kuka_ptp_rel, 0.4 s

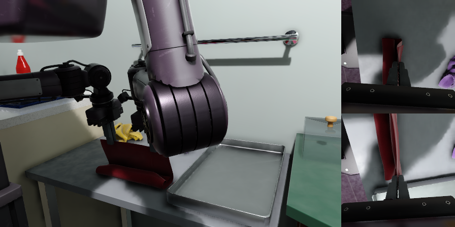R joints -13 18 -38 117 8 -89 -54, 330 -77 834, 15 0 -99, 99 -3 15, 2. L joints -14 17 -36 117 8 -88 -60, 333 83 834, 15 0 -99, 99 -3 15, 2. Torso joints 811. Base. Camera -257 -432 1104, 86 44 -25, 44 -90 -4

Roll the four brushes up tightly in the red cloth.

R: PTP_REL {A1 -0.41, A2 7.59, A3 -7.34, A4 1.84, A5 2.33, A6 4.85, A7 7.00}
R: GRIP(4.0)
L: PTP_REL {A1 -1.71, A2 7.00, A3 -5.92, A4 1.98, A5 1.95, A6 5.17, A7 5.63}
L: GRIP(3.8)
